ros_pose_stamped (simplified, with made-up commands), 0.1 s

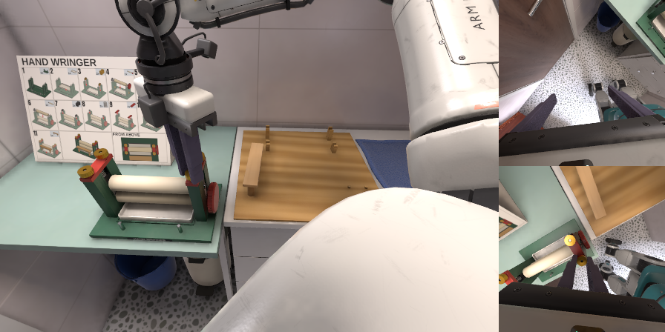R 414 -214 1043, 0 0 -100, -100 -3 0, 24. L 335 286 1176, 0 0 -100, 0 -100 0, 128. Base. Head -48 42. Camera 126 -62 1334, 50 -55 -67, -74 -67 0
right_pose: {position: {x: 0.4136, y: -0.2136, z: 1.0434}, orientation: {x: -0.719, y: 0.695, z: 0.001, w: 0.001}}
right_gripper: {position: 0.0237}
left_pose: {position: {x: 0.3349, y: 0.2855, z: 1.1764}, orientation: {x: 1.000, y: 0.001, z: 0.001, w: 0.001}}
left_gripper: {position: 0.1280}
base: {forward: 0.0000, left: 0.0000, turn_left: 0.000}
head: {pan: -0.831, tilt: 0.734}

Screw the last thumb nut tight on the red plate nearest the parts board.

right_pose: {position: {x: 0.4136, y: -0.2136, z: 1.0414}, orientation: {x: -0.609, y: 0.794, z: 0.001, w: 0.001}}
right_gripper: {position: 0.0387}
left_pose: {position: {x: 0.3353, y: 0.2856, z: 1.1765}, orientation: {x: 1.000, y: 0.000, z: 0.001, w: 0.001}}
